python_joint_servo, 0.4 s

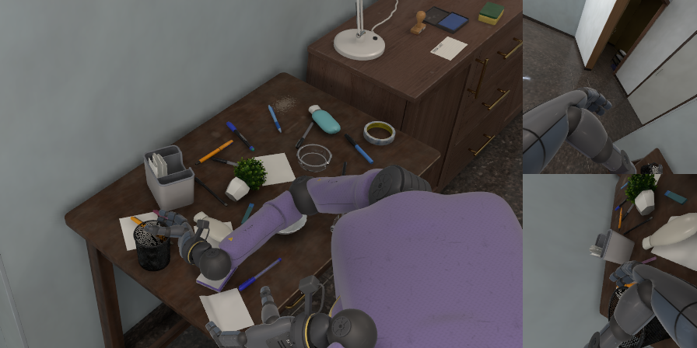R joints 44 44 -54 100 -24 -95 -147, 597 -423 118, 93 -35 11, -24 -82 -52, 83, tips 17 -18 101, 26 97 104, 7 97 104. L joints 100 37 -47 141 -116 98 -23, 431 77 427, 36 -85 -37, -82 -48 31, 83, tips 17 11 104, 26 -92 107, 7 -92 107. Torso joints 261. Camera 490 795 1391, -8 -73 -68, -100 8 4
right.servo_j([0.769, 0.770, -0.938, 1.740, -0.427, -1.663, -2.573])
right.gripper.move(0.083)
right.move_thumb(0.017, -0.018, 0.101)
right.move_index(0.026, 0.097, 0.104)
right.move_middle(0.007, 0.097, 0.104)
left.servo_j([1.740, 0.650, -0.824, 2.454, -2.029, 1.713, -0.402])
left.gripper.move(0.083)
left.move_thumb(0.017, 0.011, 0.104)
left.move_index(0.026, -0.092, 0.107)
left.move_middle(0.007, -0.092, 0.107)
torso.move(0.261)

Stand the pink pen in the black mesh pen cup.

right.servo_j([0.675, 0.911, -0.712, 1.952, -0.071, -1.550, -2.347])
right.gripper.move(0.064)
right.move_thumb(0.017, -0.001, 0.106)
right.move_index(0.026, 0.077, 0.106)
right.move_middle(0.007, 0.077, 0.106)
left.servo_j([1.738, 0.651, -0.825, 2.454, -2.031, 1.712, -0.403])
